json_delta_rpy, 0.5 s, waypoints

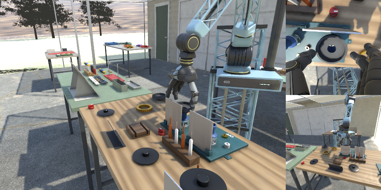R 521 -260 1015, -2 -2 -100, -66 -75 3, 101, tips 0 -64 176, 30 95 176, 0 61 178, -30 105 172. Base. Camera 1430 -121 1362, -88 -34 -33, -36 93 -3

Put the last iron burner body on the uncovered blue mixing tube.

{"arm": {"position": {"x": -134.9, "y": -87.3, "z": 21.3}, "rotation": {"roll": 0.5, "pitch": -0.2, "yaw": 19.9}, "grip": 0.78, "thumb": {"thumb_x": 0.0, "thumb_y": -7.8, "thumb_z": 0.1}, "index": {"index_x": 0.0, "index_y": 29.3, "index_z": -18.7}, "middle": {"middle_x": 0.0, "middle_y": 9.0, "middle_z": 0.0}, "ring": {"ring_x": 0.0, "ring_y": 19.1, "ring_z": -14.7}}}
